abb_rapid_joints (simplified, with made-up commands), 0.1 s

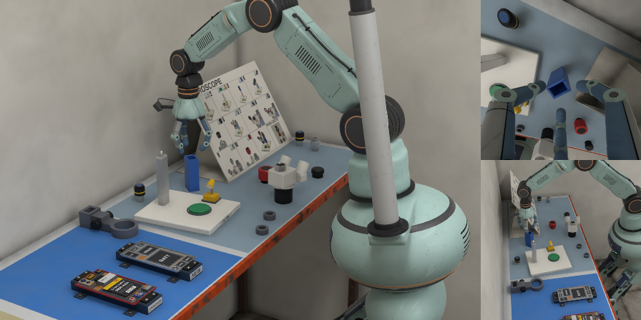R joints 20 35 83 5 52 87, 519 -198 893, 1 0 -100, -34 -94 -1, 55, tips 0 -35 147, 31 18 147, -31 18 147. Torso joints 236. Base. Camera -305 1759 1683, 30 -88 -37, -95 -32 -1
MoveAbsJ [20.5,34.9,83.5,4.6,52.3,87.0], v10, fine, tool0;
g_MoveTo 55.4;
Set_thumb [0.0,-35.5,147.0];
Set_index [31.2,17.9,146.9];
Set_middle [-30.8,18.0,146.6];
Set_torso [236.0];
Set_base [0.0,0.0,0.0];

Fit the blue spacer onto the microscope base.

MoveAbsJ [20.4,35.3,83.3,4.4,52.2,86.9], v20, fine, tool0;
g_MoveTo 55.7;
Set_thumb [0.0,-35.7,147.1];
Set_index [31.3,17.5,147.0];
Set_middle [-31.6,17.6,147.0];
Set_base [-0.1,0.0,0.0];
